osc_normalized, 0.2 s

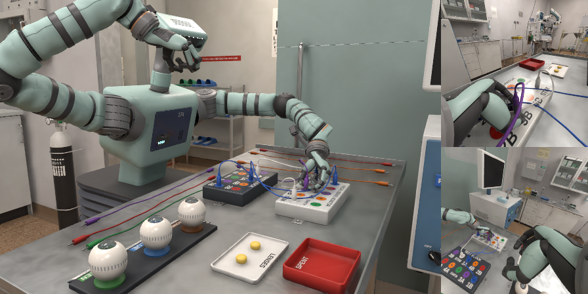R 380 -241 1191, 0 50 -87, 100 -1 0, 10, tips 14 23 90, 15 56 91, 5 36 63. L 599 -41 900, -33 -60 -73, -88 48 0, 0, tips 17 -31 91, 15 -50 92, 6 -38 54. Base. Camera 858 -873 1194, -51 83 -21, 85 52 0

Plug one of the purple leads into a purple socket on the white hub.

[0.002, 0.000, -0.001, 0.000, 0.000, 0.000, 0.75, 0.000, 0.000, 0.000, 0.000, 0.000, 0.000, 0.000, 0.000, 0.000, 0.000, 0.000, 0.000, 0.000, 0.000, 0.000, 0.89, -0.013, 0.126, 0.057, -0.021, -0.112, 0.050, 0.000, 0.009, 0.030, 0.000, 0.000, 0.000]
